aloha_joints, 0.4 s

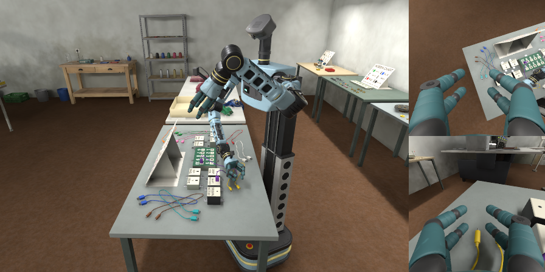R joints 35 16 -109 71 24 20 101, 263 143 79, 1 94 -34, 100 -1 -1, 31, tips 19 -24 131, 19 23 131, -19 23 131, -19 -24 131. L joints 86 57 -46 71 -88 99 -119, 575 363 593, 39 -40 -83, -71 -70 0, 40, tips 19 28 131, 19 -28 131, -19 -28 131, -19 28 131. Torso joints 902. Base. Camera 870 1159 888, -34 -84 -43, -92 38 -2
[1.509, 0.992, -0.802, 1.246, -1.530, 1.730, -2.082, 0.36, 0.019, 0.028, 0.131, 0.019, -0.028, 0.131, -0.019, -0.028, 0.131, -0.019, 0.028, 0.131, 0.614, 0.276, -1.896, 1.234, 0.419, 0.350, 1.771, 0.28, 0.019, -0.024, 0.131, 0.019, 0.023, 0.131, -0.019, 0.023, 0.131, -0.019, -0.024, 0.131, 0.902, 0.000, 0.000, 0.000]

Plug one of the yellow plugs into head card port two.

[1.509, 0.992, -0.802, 1.245, -1.529, 1.730, -2.083, 0.36, 0.019, 0.028, 0.131, 0.019, -0.028, 0.131, -0.019, -0.028, 0.131, -0.019, 0.028, 0.131, 0.604, 0.257, -1.897, 1.198, 0.413, 0.358, 1.772, 0.28, 0.019, -0.024, 0.132, 0.019, 0.024, 0.131, -0.019, 0.024, 0.131, -0.019, -0.024, 0.131, 0.902, 0.000, 0.000, 0.000]
